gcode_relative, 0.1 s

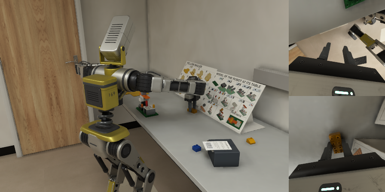R 522 -253 18, 0 0 -100, 97 -26 0, 30. L 310 230 112, 1 0 -100, -88 -47 -1, 40. Base. Camera -881 -964 644, 74 60 -32, 62 -79 -4

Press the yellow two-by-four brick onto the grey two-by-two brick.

T1 G91 G1 X0.0 Y0.0 Z0.0 A0.0 B0.0 C0.0 S0.0
